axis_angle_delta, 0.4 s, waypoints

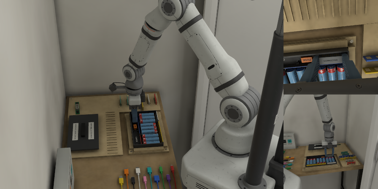R 518 2 33, 0 0 -100, 68 -74 0, 45. Base. Camera -361 1096 1102, 50 -65 -56, -79 -61 0

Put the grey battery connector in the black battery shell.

position: 0.0 0.0 -0.8; rotation: 0.24 0.11 0.96 0.7; gripper: 3.6
base: 0.0 0.0 0.0
